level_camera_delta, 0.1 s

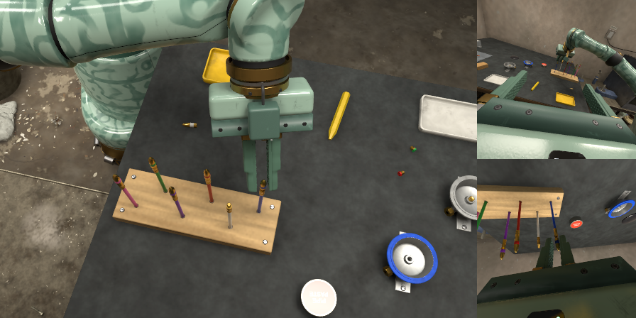R 30 487 186, 5 80 -59, 100 -1 8, 14. L 151 386 624, -19 10 -98, -98 -6 18, 110. Camera 627, 0 92 40, 100 0 0

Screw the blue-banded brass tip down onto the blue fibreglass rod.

R498500498500441500508 L500500500500500500500
